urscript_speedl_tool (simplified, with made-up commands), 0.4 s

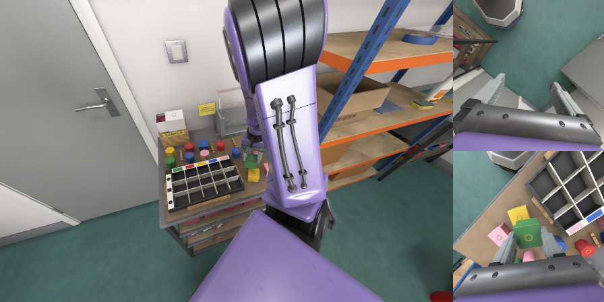R 109 493 425, 1 100 1, -98 1 22, 49. L -548 280 -149, 0 100 0, -64 0 -77, 94. Base. Head -50 47. Camera 1380, 0 73 69, 100 0 0

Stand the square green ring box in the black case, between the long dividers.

right: speedl(in_tool([0.103, 0.211, 0.002, 0.00, -0.01, -0.39]), a=5)
right: rq_move(136)
left: speedl(in_tool([0.000, 0.000, 0.000, 0.00, 0.00, 0.00]), a=5)
left: rq_move(0)
set_base([0.000, 0.000, 0.000])
set_head([0.00, 0.00])
